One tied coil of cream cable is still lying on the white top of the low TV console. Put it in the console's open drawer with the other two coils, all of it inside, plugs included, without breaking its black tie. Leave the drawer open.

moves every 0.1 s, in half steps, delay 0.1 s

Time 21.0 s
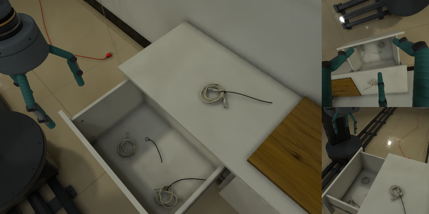C559 R429616322503600492405505532128e383505314

hold
R511502504501496497500
R529506511499488494495
R547510519500480489500
R561512526499474487493
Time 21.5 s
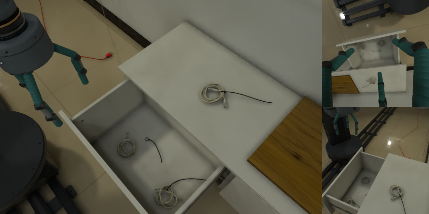C559 R434617323507599492404508526124e384506315

R571512528500472485500
R576514530499470483496
R576514530496470482500
R577514532496470480496
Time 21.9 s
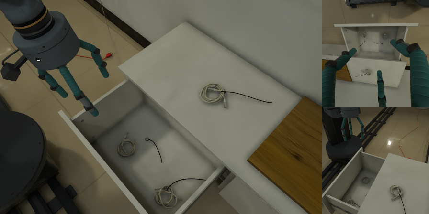C559 R451620330520598494402520502116e394509320

R579514531494468481500
R578516529494468481496
R578516529493470479500
R578514529491472480497
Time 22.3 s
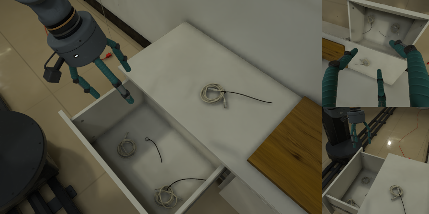C559 R466624336532594496407531480109e401512324

R579514531489472481500
R579514531489472481496
R578514529489472479500
R578514529489472479496
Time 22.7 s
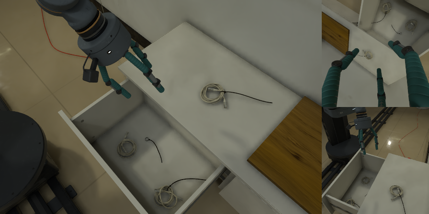C559 R483628343545589497418540459103e410518329

R579514531487472480500
R579514531486474478496
R579514531484474479500
R578514529484474479497
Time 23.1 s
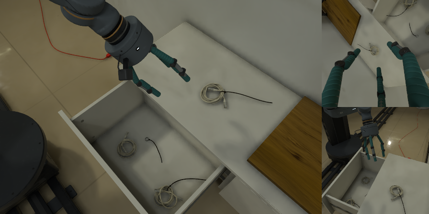C559 R502632350559581500438545436096e419532333

R578516529484476479500
R578516529483476477497
R576514530481478478500
R573514527482480479500
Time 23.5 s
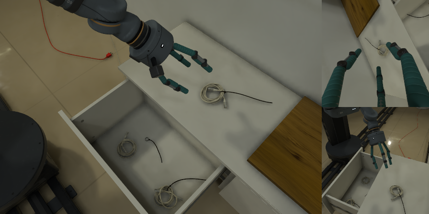C559 R518637357570571501458543420090e425546336

R563512525483482481500
R548510516487486484500
R531504511493492490500
R515500504498498494497
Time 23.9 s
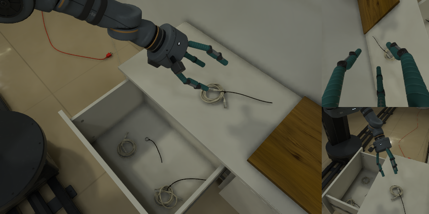C559 R528639361576565502470538413090e429555339

hold
hold
hold
hold
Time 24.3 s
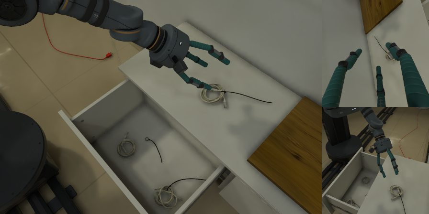C559 R530639361577564502471538412087e429557339

hold
R500506500
R500518500e497522497
R500534500e497538497
R497548499e497546497
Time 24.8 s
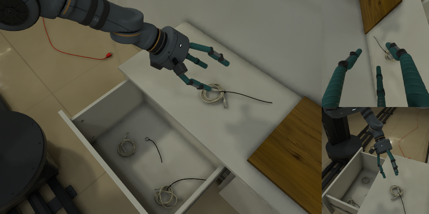C559 R530643361577564502471539412087e429562339

R500552500e499552498
R502542499e499544498
R500538500e500538500
R498542501e500542500
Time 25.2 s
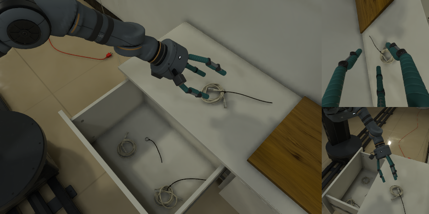C559 R530652361577563502471539412087e429570339

R500534500e500534500
R500524500e497526499
R500514500
hold
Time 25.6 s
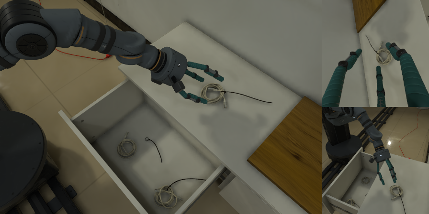C559 R529659361577563502471538412087e429577338

R500498500
hold
hold
R508512499500500500487
R517526499500500500469
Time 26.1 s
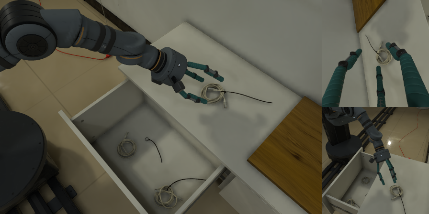C559 R530659361577563502471539412087e429579339

R524538496
R527540497500500500462
R527542497
R523542499500498500475
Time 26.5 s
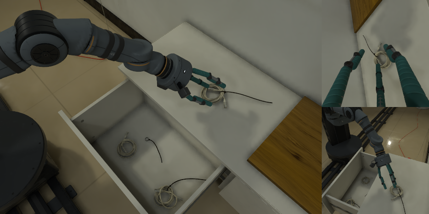C559 R535667361577564502471538412062e434587340

R519538498
R514532498
R511524500
R506518499499500498487
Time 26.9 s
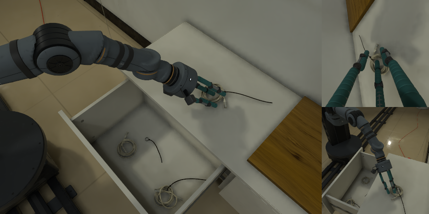C559 R539675360577564503471538412041e436594341

R503512501
R500510500502500499476
R499512498
R497512499500500500500
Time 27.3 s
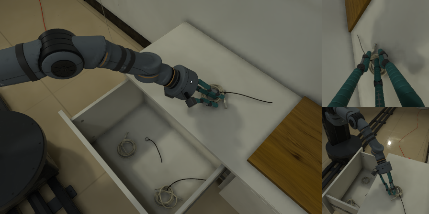C559 R539678360577563503471539412021e436598341

R498512501
hold
hold
R499510503501500502491
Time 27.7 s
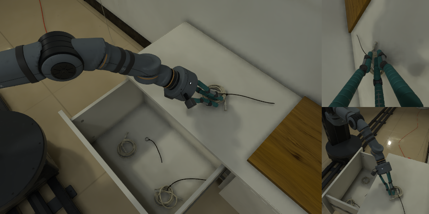C559 R539678360578563502471539412018e436598341

R499510503501500502491
R499510503501498502491
hold
R498502505
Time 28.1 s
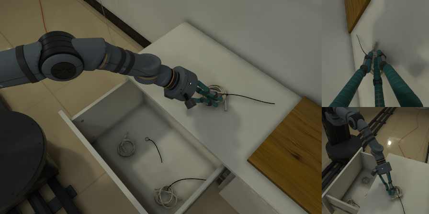C559 R539678360578563502471539413015e436598341

R498488505
R496466502
R496446495
R492438491
